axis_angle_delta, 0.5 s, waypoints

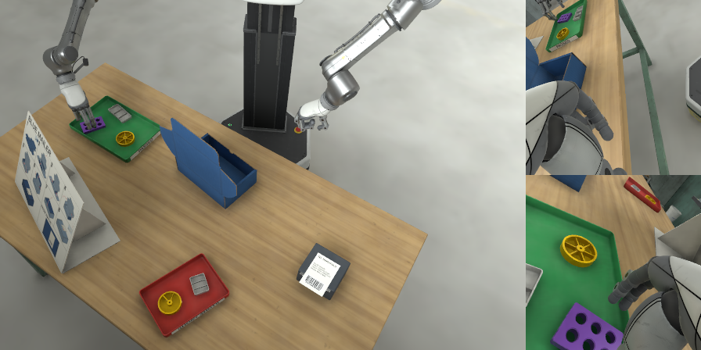R 484 -653 854, 0 0 -100, 84 55 0, 76, tips 11 5 134, 25 97 136, 7 97 135, -11 44 71. L 541 181 949, 2 18 -98, 10 98 18, 21, tips 15 -25 122, 17 -77 123, 7 -47 80, -11 -44 71. Base. Camera 1565 36 2052, -59 -1 -81, -7 100 4

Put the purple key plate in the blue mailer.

right position: -0.1 0.3 -3.6; rotation: -0.80 -0.15 -0.58 0.8; gripper: 7.6; thumb: 0.0 0.0 0.0; middle: 0.0 0.0 0.0; ring: 0.0 0.0 0.0
left position: 0.0 0.0 0.0; thumb: 0.0 0.1 0.0; index: 0.0 0.0 0.0; middle: 0.0 0.1 -0.1; ring: 0.0 0.0 0.0
base: 0.0 0.0 0.0
